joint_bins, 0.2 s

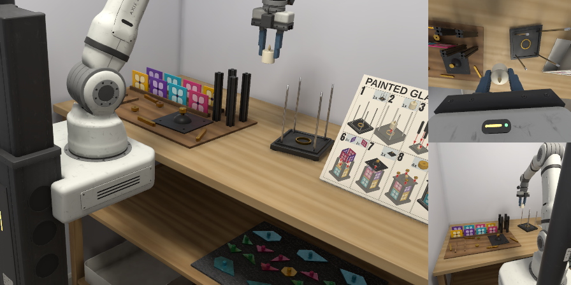R joints 14 20 92 0 68 -25, 574 -127 274, 0 1 -100, 19 -98 -1, 36. Torso joints 508. Base. Camera -669 -1005 626, 70 60 -39, 67 -74 6

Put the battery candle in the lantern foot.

145 146 101 128 137 108 59 128 128 128 128
